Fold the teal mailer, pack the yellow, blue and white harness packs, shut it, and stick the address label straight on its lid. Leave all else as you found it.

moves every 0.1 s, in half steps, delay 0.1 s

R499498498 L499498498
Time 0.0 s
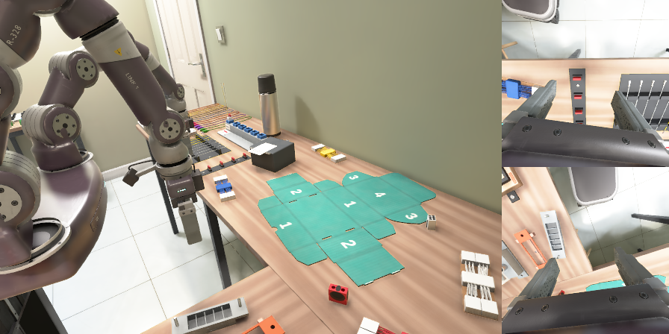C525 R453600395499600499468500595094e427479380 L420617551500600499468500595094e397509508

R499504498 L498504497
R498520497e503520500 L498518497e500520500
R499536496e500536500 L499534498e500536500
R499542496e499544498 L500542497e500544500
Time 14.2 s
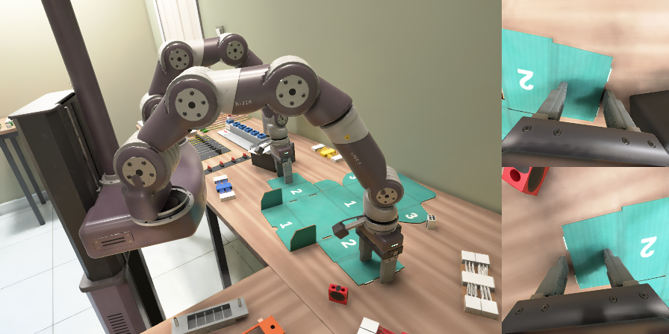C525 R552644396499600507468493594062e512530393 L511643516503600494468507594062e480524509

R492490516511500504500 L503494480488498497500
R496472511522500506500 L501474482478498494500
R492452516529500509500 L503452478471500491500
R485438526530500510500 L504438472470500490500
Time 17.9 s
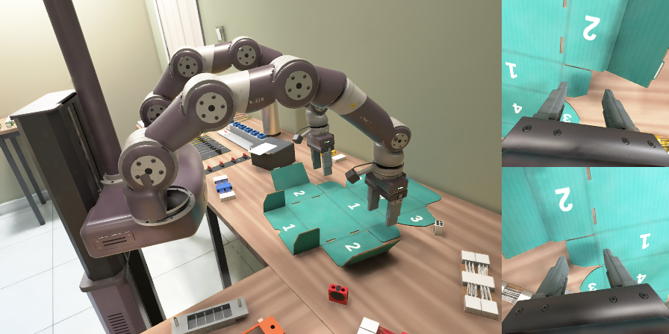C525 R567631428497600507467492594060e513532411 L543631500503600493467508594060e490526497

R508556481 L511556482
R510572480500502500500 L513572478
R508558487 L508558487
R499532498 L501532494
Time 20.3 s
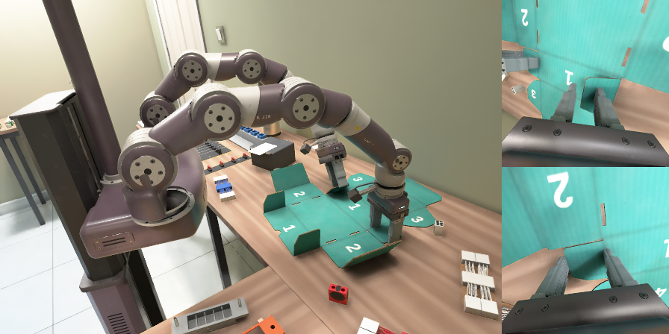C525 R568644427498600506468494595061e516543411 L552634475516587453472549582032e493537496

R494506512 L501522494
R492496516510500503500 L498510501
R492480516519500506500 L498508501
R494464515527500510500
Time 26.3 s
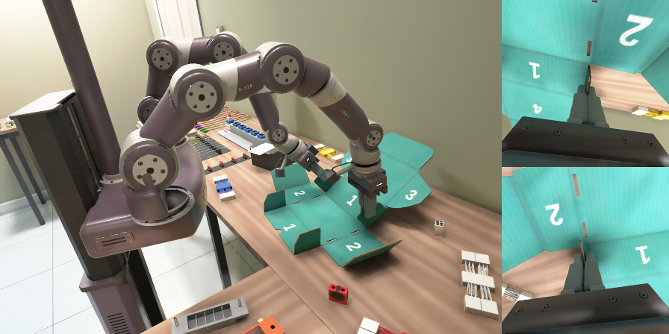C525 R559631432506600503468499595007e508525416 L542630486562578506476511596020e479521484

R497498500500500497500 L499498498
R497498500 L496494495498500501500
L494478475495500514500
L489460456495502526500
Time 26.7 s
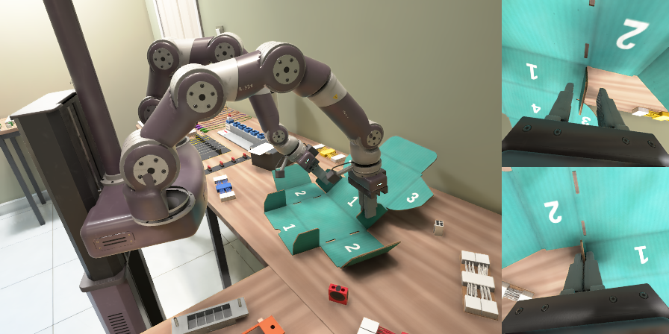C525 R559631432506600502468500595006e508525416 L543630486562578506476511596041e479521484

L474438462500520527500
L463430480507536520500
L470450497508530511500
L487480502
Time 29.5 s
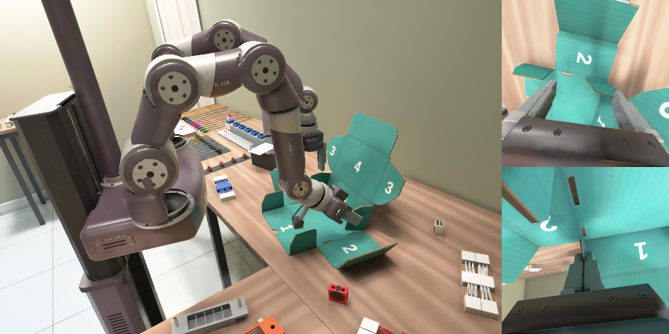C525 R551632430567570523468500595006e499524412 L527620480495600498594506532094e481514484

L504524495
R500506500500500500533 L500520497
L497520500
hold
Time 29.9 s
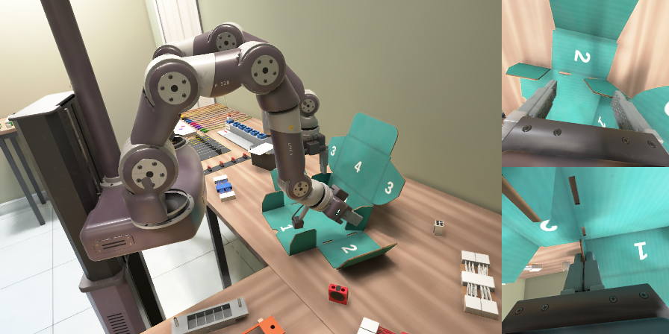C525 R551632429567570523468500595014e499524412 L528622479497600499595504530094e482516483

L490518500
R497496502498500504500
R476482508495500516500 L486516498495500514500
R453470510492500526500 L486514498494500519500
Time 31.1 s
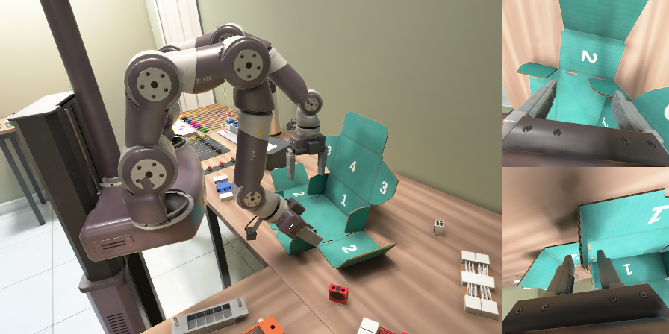C525 R518634418561576520470500595039e493521409 L525622478489599496595512530093e483516484

L479528498
hold
hold
R504500502498500501460
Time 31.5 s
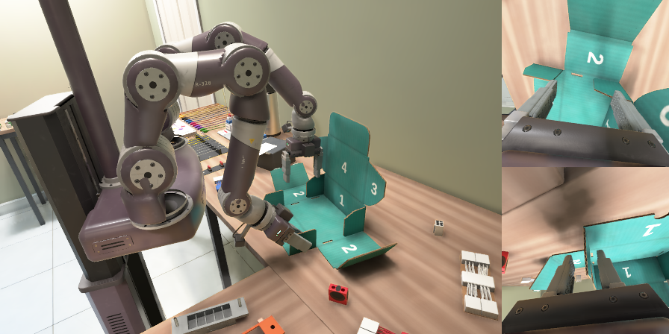C525 R514635416562576520470500595039e493523409 L522623477489599496595512530092e482516483

hold
hold
hold
hold
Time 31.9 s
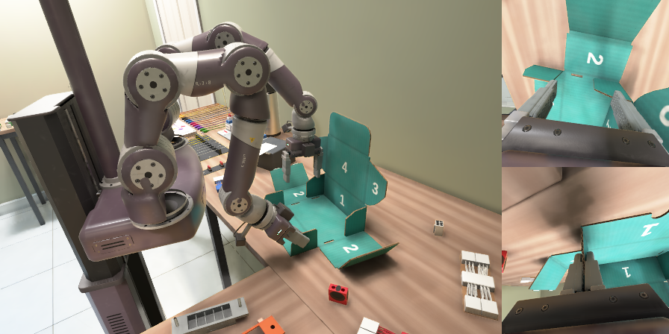C525 R514634417562576520470500595007e492523409 L522622477489599496595512530092e482516483

hold
R503500500497500510500
R508496501492500523500
R511494502489500533500
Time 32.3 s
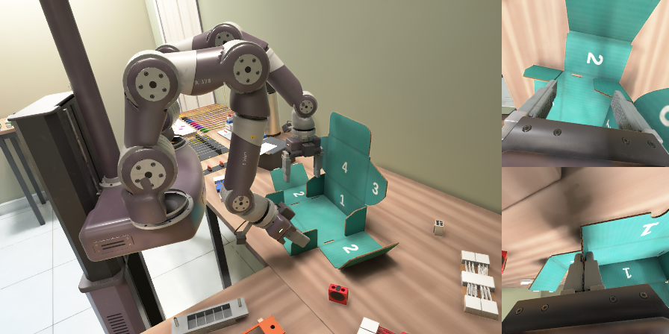C525 R515634417559579519470500595007e492522409 L522622477489599496595512530092e482516483

R512494503489500536500
R514494505487500537500
R515494506487498537500 L494524502
R515494506490498537500
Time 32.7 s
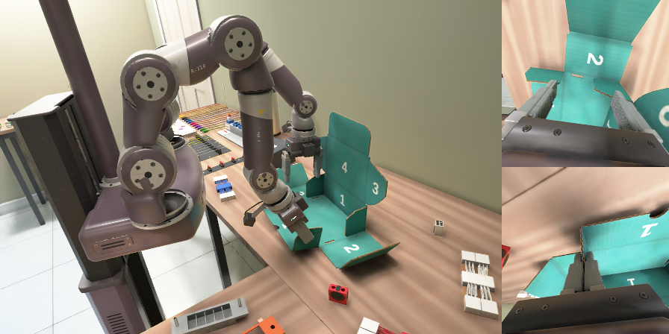C525 R517632417537592511470501595007e491511409 L522623477489599496595512530092e482516483

R516496505490500537500
R518498504489502536500
R518500507489500536500
R517500510489500536500
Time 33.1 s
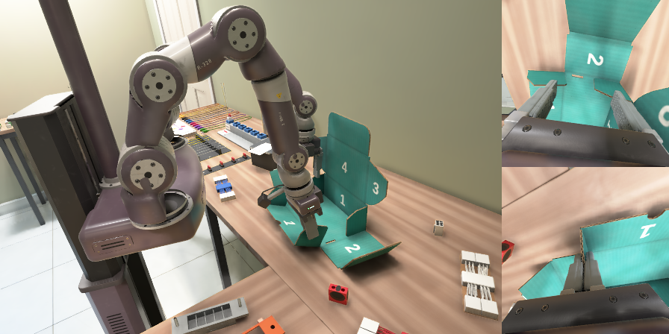C525 R520631418512599504470500595006e492508410 L522623477489599496595512530092e482516483

R517504510490500537500
R522506509489500536500
R520506507489500536500
R519510508489502536500
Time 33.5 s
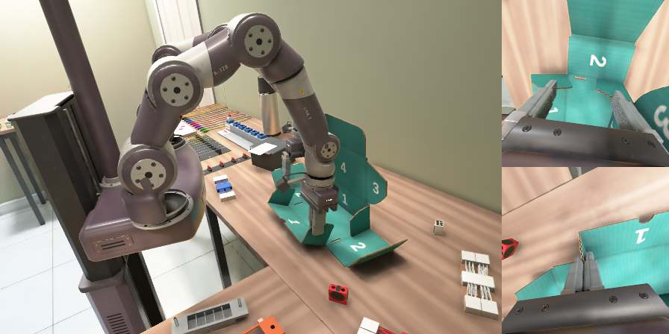C525 R523630419486599495469500595006e498511412 L522623477489599496595512530093e482516483

R519514508489502536500
R514518509493500528500
R506520505498500514500
R502522503
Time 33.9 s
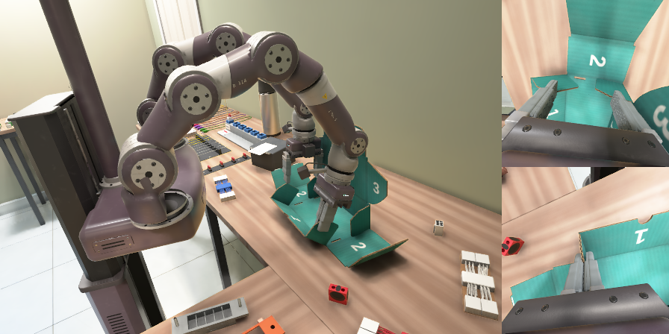C525 R526629420465593488469500595006e506520414 L523623477489599496595512530091e482516483

hold
hold
hold
R508522504500502500500 L496520495498490511500
R513522508500502497500 L500520493497482512500
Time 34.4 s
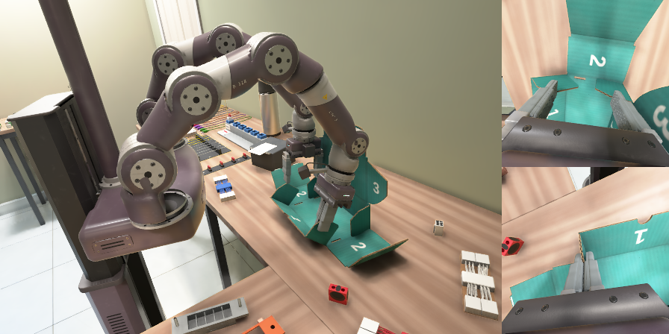C525 R526629420465593489469500595005e506521414 L522623477489599496595512530091e482516483

R520522510 L499520496497486512500
R520520510502502496500
R513520508
hold
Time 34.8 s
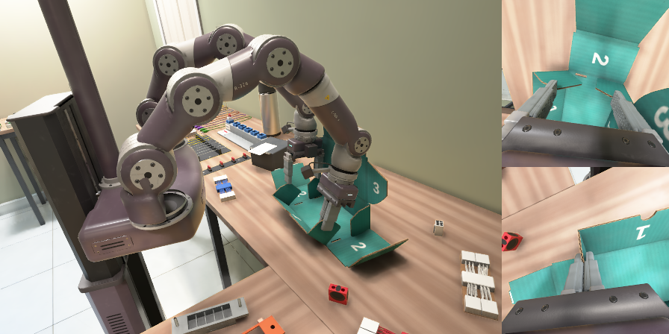C525 R528629421467594489470501595005e507522415 L523623476487599494592514538092e483517483

R504518505502500499500
hold
R502516503
R498508501 L496528501500498503500
R497500500 L494532499502498496500
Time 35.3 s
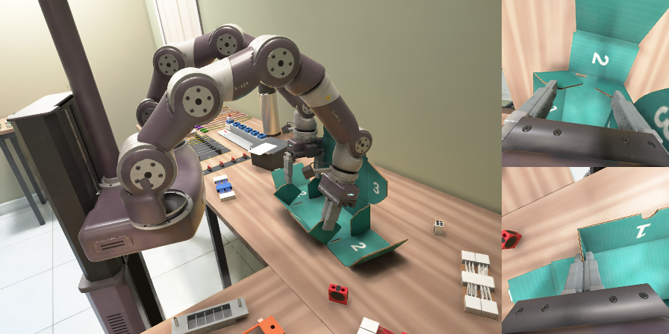C525 R529630421467594489469500595005e507522415 L523623476487599494592514538092e483517483

R497500500 L493532500502500499500
R498500501500502500536
hold
hold
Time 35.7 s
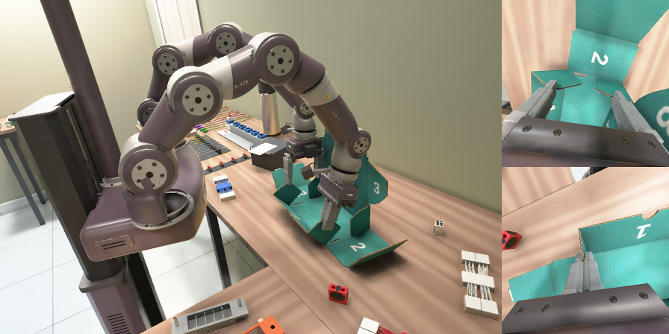C525 R529629421468594490470500595018e506521414 L523623475490599495592511539094e482516483

hold
R504498505500500497500
R512490519505500486500
R520476530512500476500
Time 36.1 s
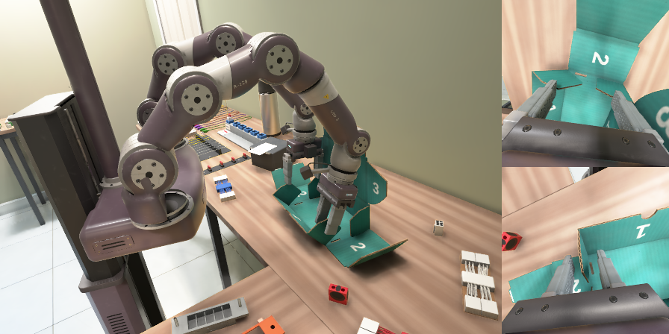C525 R528629421469594490470500595040e506520414 L523623475489599495592512539094e482516483

R524450519519498478500 L498532504
R528434494524494485460 L502532506500500500492
R540456460527498493500 L508532507502500499500
R551490435528504497500 L508534507502498499489
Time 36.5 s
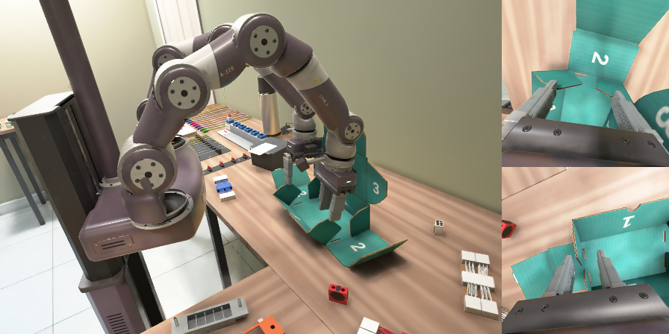C525 R533620424483598502468493594029e500510411 L524623476490599495592511538087e482516483

R557510423526508495500 L512534509504498495500
R558512420526508491500 L509532508505498494491
R556512421523506488500 L510534510506498488500
R556514421522504483500 L510534510508498481492
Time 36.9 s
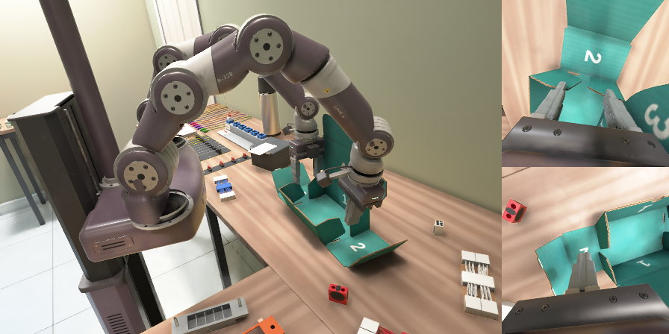C525 R543619409487597522471475592000e504513395 L526624477494600497592507540063e483517483

R559514421519504478500 L510536510514496475500
R558518424518502477500 L506534508514496472494
R545540444517496480500 L499534506508498484500
R531560467517492482500 L495530504502500496500
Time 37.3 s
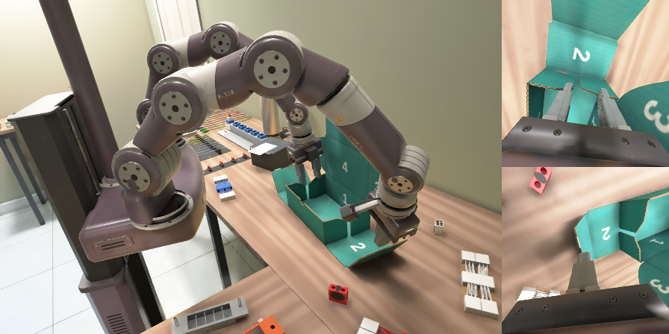C525 R555622392501593537469465588000e507520381 L529625478513599506590485541044e479515480

R516548488510494490500
R504520499504498495500
R501502504
R501500504
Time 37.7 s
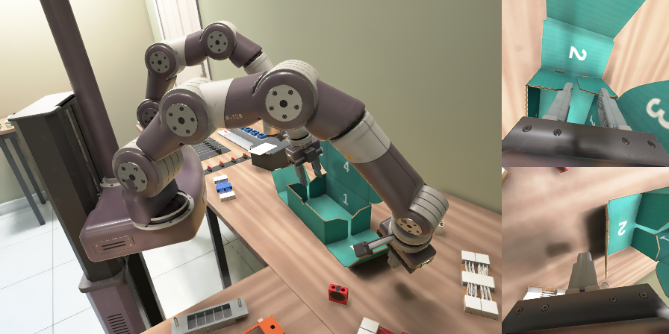C525 R559631387507589546463460584000e510529374 L530625478517598507589481541045e478514480

L494528505
hold
R504502505
R505502506
R505502506
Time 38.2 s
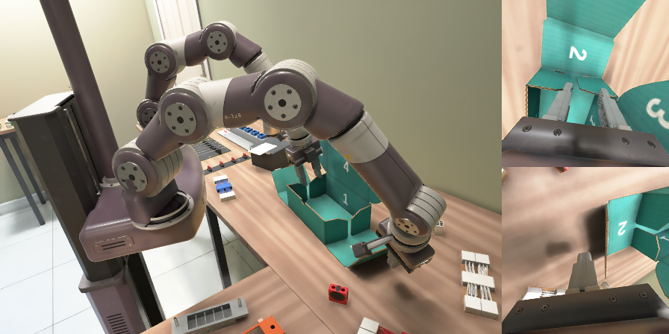C525 R559631387507589545463460584000e510529374 L530625478517598507589481541045e478514480

hold
hold
hold
R492538519495498514500
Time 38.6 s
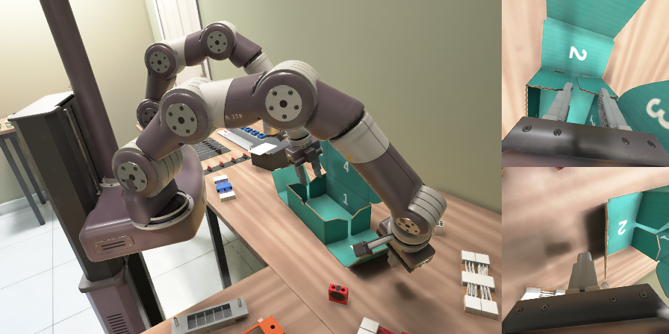C525 R559631388507589545463460584000e510529375 L530625478517598507589481541045e478514480

R480570537492496526500
R475560556491496524500
R477526562494498515500
R483506550496500508500
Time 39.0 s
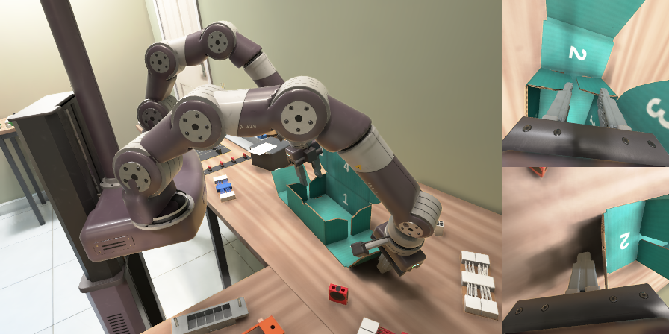C525 R555641396493591541466459585000e514536379 L530625478517598507589481541045e478514480

R488496534498500507500
R492470526504500499500
R495446526511502492513
R493438530514502492500
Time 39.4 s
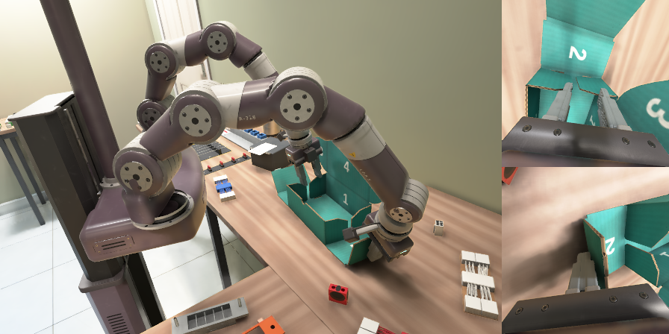C525 R553637402492591542467458585000e514533384 L530625478517598507589481541044e478514480

R489444538512500496517
R486456548507498502500
R482468553502498506511
R481482559499498508500
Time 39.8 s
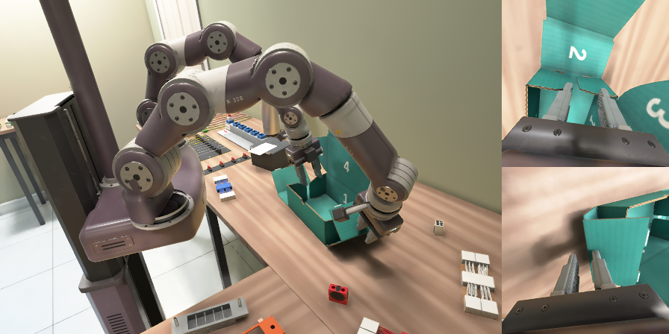C525 R550627410494588547467454582036e510524387 L530625478517598507589481541044e478514480

R480490560497498510504
R482492553493498508500
R486492545489498506500
R489496538484500502500
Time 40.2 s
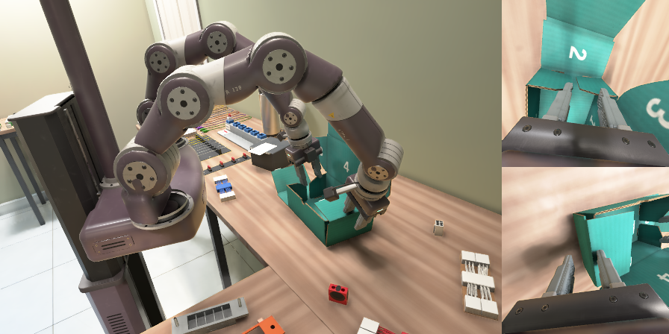C525 R546623421489589544468455583040e508520394 L530625478517598507589481541044e478514480

R489502533477500500500
R492514526469500495500
R494522519466500491500
R498528511466500488500
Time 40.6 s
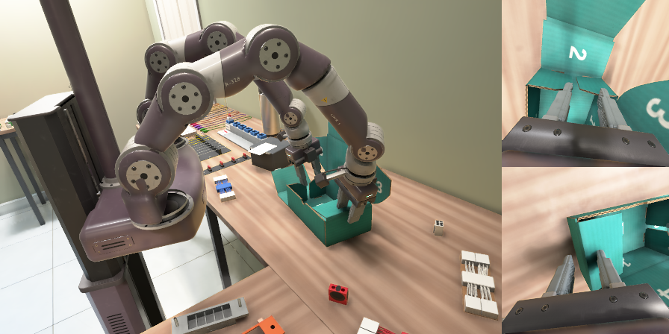C525 R544625426490596527467471590040e506517403 L530625478517598507589481541045e478514480

R500532507467500489500
R504536502470500490500
R506538498474500489494
R510534500487500482500
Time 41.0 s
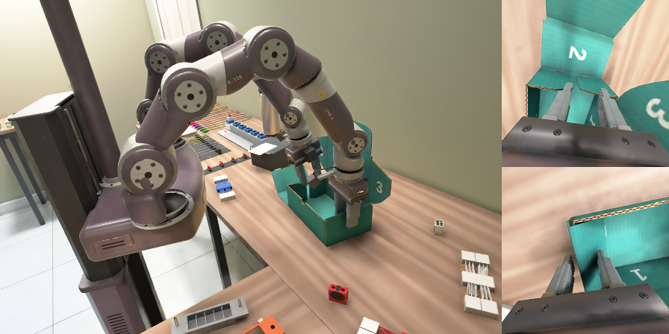C525 R543631427498600505466495594040e505517412 L530625478518598507589481541044e478514480

R511526504499500476489
R514518502507500472500
R518512497509500471493
R521510494509500471500
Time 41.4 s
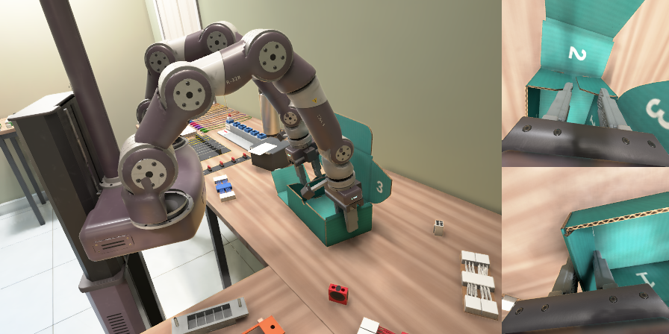C525 R545635428515599505465500594023e504519414 L530625478518598507589481541044e478515480

R521510492507500472495
R523512490506500471500
R521512492507500472500
R516508491505502484500
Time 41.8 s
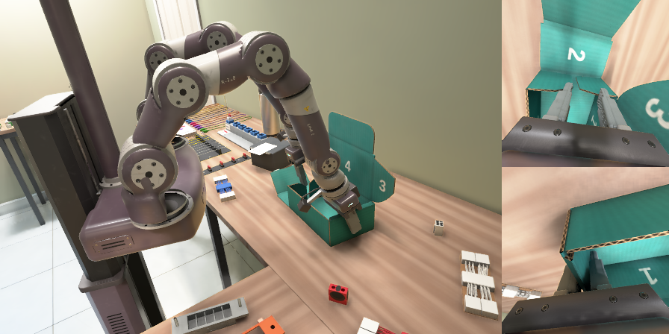C525 R548637428535593511465502594018e502520413 L530625478518598507589481541044e478515480

R510506490501502494494
R508504491
R507506492
R507514492
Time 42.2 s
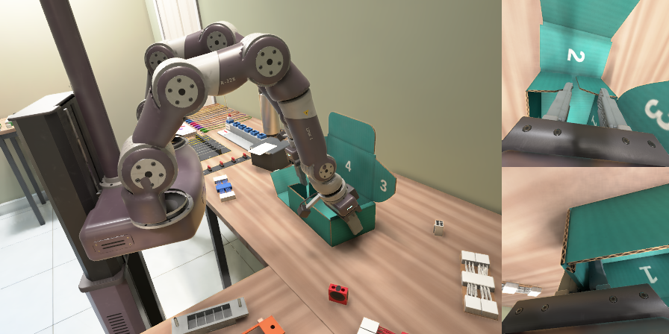C525 R549637427539591513465502594016e502520412 L530625478518598507589481541044e478515480

R507526492
R507534492
R506540491
R506538491498504501506
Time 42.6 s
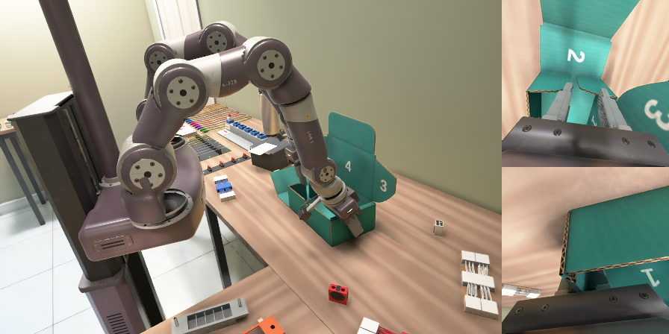C525 R549639427539591513465502593017e503522412 L530625478518598507589481541044e478515480

R507538492498504501505
R507534492
R507528492499502498510
R507508492499502498503
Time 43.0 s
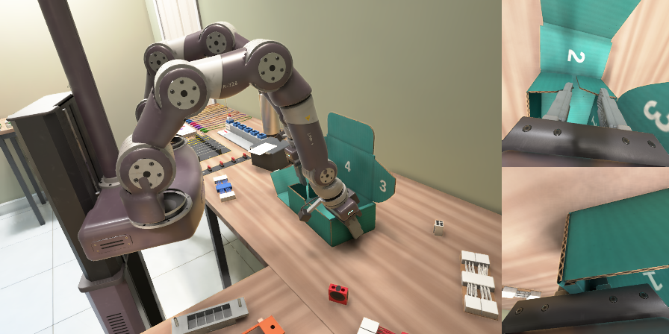C525 R549641427539591512465502594021e504523413 L530625478518598507589481541044e478515480

R506484495
R506480498
R506486498
hold
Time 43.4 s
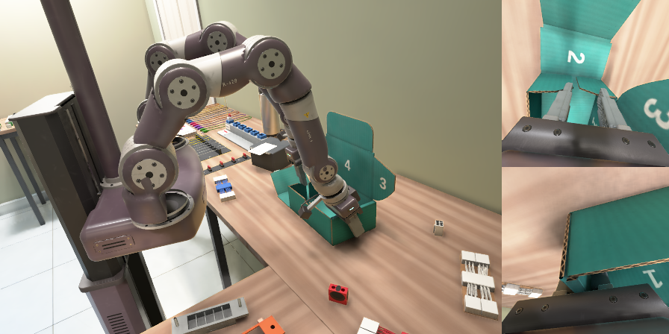C525 R550639427539592511465503594020e503521413 L530625478517598507589481541044e478514480

hold
hold
hold
L493500500
L491474504498496504500
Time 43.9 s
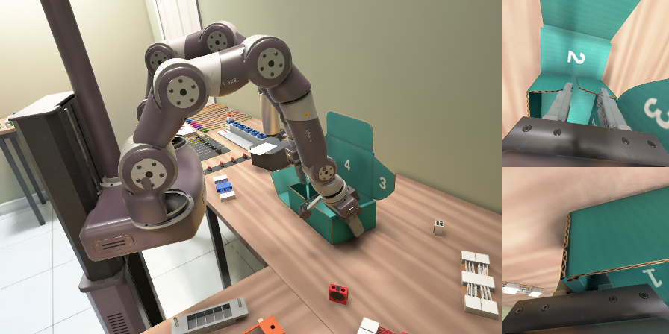C525 R550638427539591512465503594020e502521412 L530625478517598507590482541044e478514480

R500504497 L487468520491478504500
R496506498500500500490 L477474537485460506460
R494506499 L470486547482450509460
R498504501 L473490547480448507471
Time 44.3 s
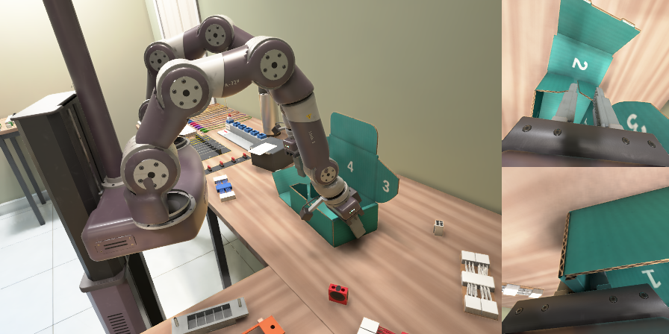C525 R550639426539591512466502594015e503522412 L527620483512599503581489558014e475510483

L473496547480448507500
R499506498 L475498546480448507500
L473500547482448509500
R498506497498500501490 L472502546482448509500
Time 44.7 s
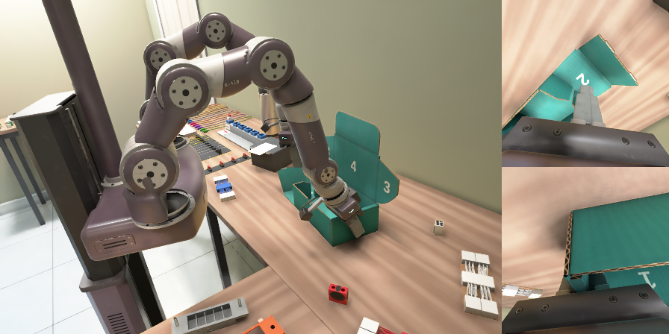C525 R550640427539591512466502594015e503522412 L521619493508599492553503585000e473508492

L472504546480450507500
L473504545479450506500
L473502545479448506500
R498506497497500500500 L476504545482448506500
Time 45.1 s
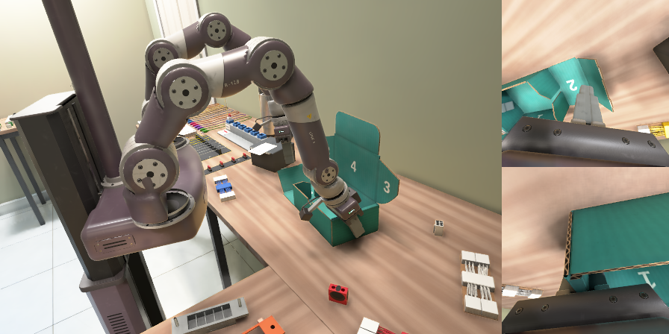C525 R550640427539591513466501594014e503522412 L516620503508598480518519597000e471508501

L477510542482450506500
L479520536479450506500
L487534520476450508500
L495544504474456509500
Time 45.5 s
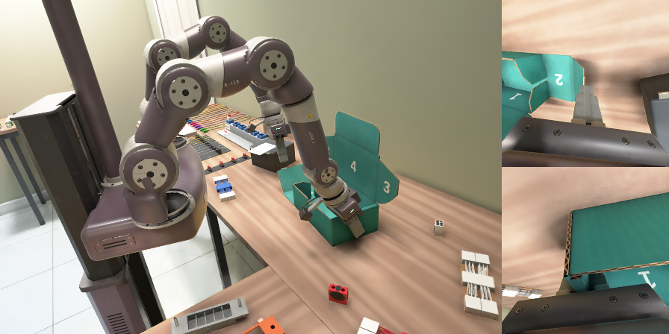C525 R550640427539591513466501594014e503522412 L512623511514594469480533592000e469511510

L500530497484472505500
hold
hold
L498498497
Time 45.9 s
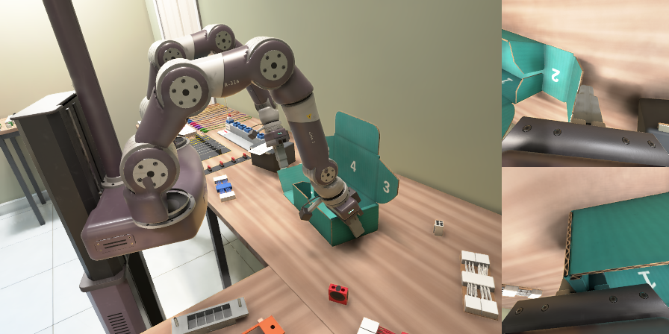C525 R550640427539591513466501594014e503522412 L512628511516591462464541584000e471516515

hold
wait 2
L500500497
hold
hold
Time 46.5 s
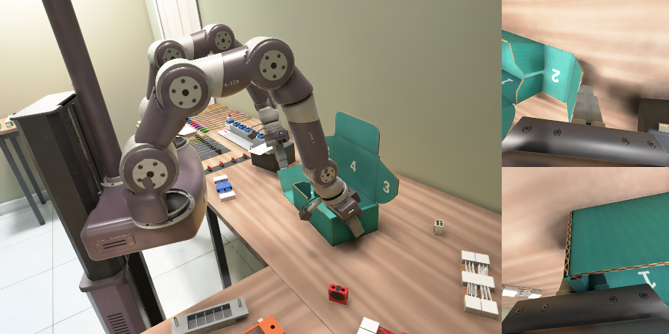C525 R550640427539591513466501594014e503522412 L512628511516591463464541584000e471516515

hold
R499506496 L520508520500508500500
L536520535500512500500
L535550514500510500500
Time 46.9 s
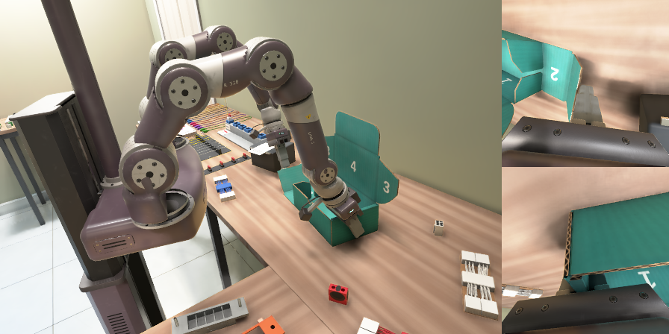C525 R550640427540591513466502594014e503522412 L514629513515591462467541585000e472518516

L524572475
L520556443
L520524433
L517504445
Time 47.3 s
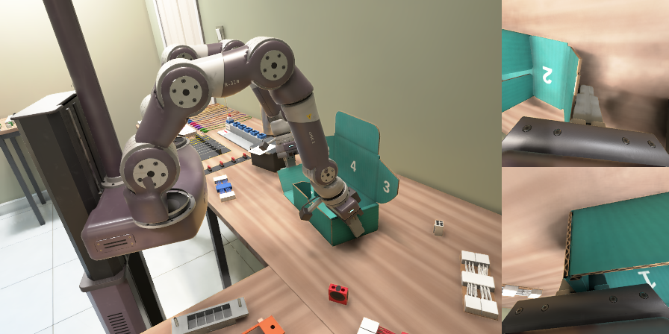C525 R550640427540591513466501594014e503522412 L520641507513591461470541586000e479528516

L511494464
L506468475496498498500
L506444475493500498513
L509438468490500497500
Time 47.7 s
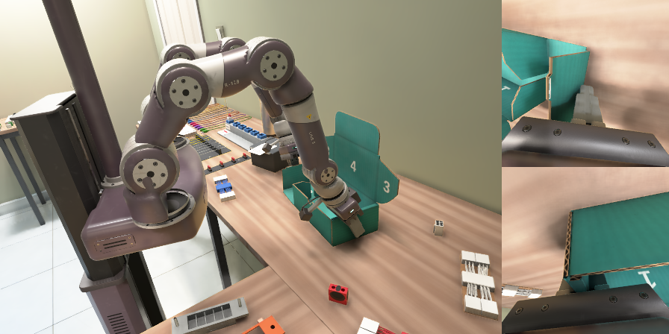C525 R550640427540591513466501594014e503522412 L522637500515591461470542585000e481527510

L511444462490500497520
L515456454493500498500
L518466447496500498512
L519480441
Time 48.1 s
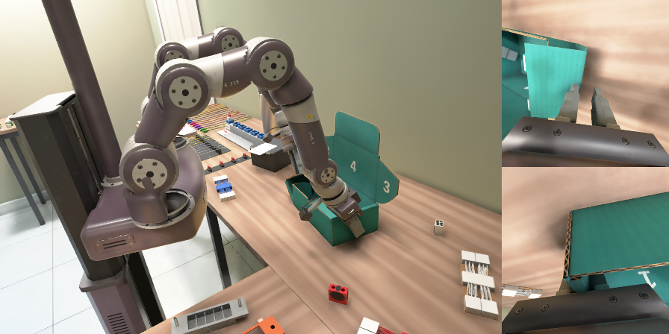C525 R550640427540591513466501594014e503522412 L525626492516589456470547583036e478519506

L520492440500500500504
L518494447504500502500
L514492455508500504500
L511496464514500505500
